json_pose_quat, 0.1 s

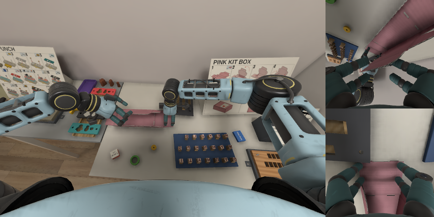R 436 -35 15, -1 1 -100, -100 3 1, 72, tips 19 -44 131, 19 45 131, -19 44 131, -19 -44 130. L 384 152 150, 25 -58 -78, 83 54 -13, 40, tips 19 28 112, 19 -28 113, -19 -28 112, -19 28 113. Base. Head 0 56. Camera 121 0 567, 56 0 -83, 0 -100 0
{"right": {"position": [0.436, -0.035, 0.015], "rotation": [0.000, 0.696, -0.718, -0.004], "gripper": 0.072, "thumb": [0.019, -0.044, 0.131], "index": [0.019, 0.045, 0.131], "middle": [-0.019, 0.044, 0.131], "ring": [-0.019, -0.044, 0.130]}, "left": {"position": [0.384, 0.152, 0.150], "rotation": [0.258, 0.431, 0.838, -0.213], "gripper": 0.040, "thumb": [0.019, 0.028, 0.112], "index": [0.019, -0.028, 0.113], "middle": [-0.019, -0.028, 0.112], "ring": [-0.019, 0.028, 0.113]}, "base": [0.000, 0.000, 0.000], "head": [-0.001, 0.976]}

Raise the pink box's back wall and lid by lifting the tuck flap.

{"right": {"position": [0.435, -0.034, 0.005], "rotation": [0.001, 0.696, -0.718, -0.001], "gripper": 0.057, "thumb": [0.019, -0.042, 0.132], "index": [0.019, 0.041, 0.132], "middle": [-0.019, 0.041, 0.132], "ring": [-0.019, -0.040, 0.131]}, "left": {"position": [0.345, 0.154, 0.115], "rotation": [0.245, 0.454, 0.829, -0.215], "thumb": [0.019, 0.028, 0.113]}, "head": [-0.001, 0.974]}
